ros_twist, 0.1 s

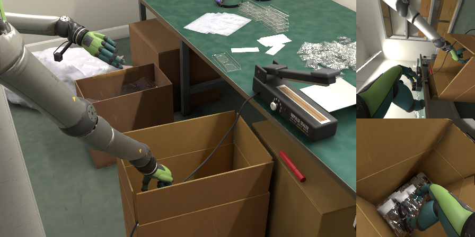R 448 5 474, -22 6 -97, 96 21 -20, 53, tips 15 12 125, 24 80 125, 7 81 125, -10 41 63, -21 40 57. L 438 268 835, 76 -25 -60, 6 95 -32, 57, tips 15 -11 125, 24 -83 126, 6 -83 125, -10 -40 66, -22 -39 60. Camera 105 -1073 1555, 31 76 -57, 92 -39 -2

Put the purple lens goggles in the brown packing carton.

right_twist: {linear: {x: 0.009, y: -0.003, z: 0.050}, angular: {x: 0.00, y: 0.00, z: 0.00}}
right_gripper: {position: 0.053}
right_thumb: {thumb_x: 0.000, thumb_y: 0.000, thumb_z: 0.000}
right_index: {index_x: 0.000, index_y: 0.000, index_z: 0.000}
right_middle: {middle_x: 0.000, middle_y: 0.000, middle_z: 0.000}
right_ring: {ring_x: 0.000, ring_y: 0.000, ring_z: 0.000}
right_little: {little_x: 0.000, little_y: 0.000, little_z: 0.000}
left_twist: {linear: {x: 0.000, y: 0.000, z: 0.000}, angular: {x: 0.00, y: 0.00, z: 0.00}}
left_gripper: {position: 0.057}
left_thumb: {thumb_x: 0.000, thumb_y: 0.000, thumb_z: 0.000}
left_index: {index_x: 0.000, index_y: 0.000, index_z: 0.000}
left_middle: {middle_x: 0.000, middle_y: 0.000, middle_z: 0.000}
left_ring: {ring_x: 0.000, ring_y: 0.000, ring_z: 0.000}
left_little: {little_x: 0.000, little_y: 0.000, little_z: 0.000}
